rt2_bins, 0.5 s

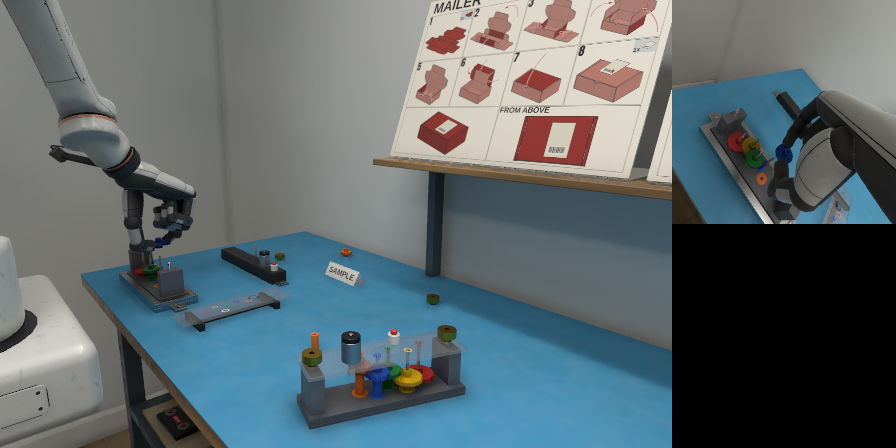R 405 355 91, 5 2 -100, 91 42 5, 12, tips 24 42 154, 25 87 156, 9 64 89, -14 61 79, -31 59 72. Base. Camera 93 -605 361, 61 76 -23, 78 -62 -1

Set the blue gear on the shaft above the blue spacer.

0 128 130 120 127 131 128 255 128 128 128 128 128 128 128 128 128 128 128 128 128 128 128 128 128 128
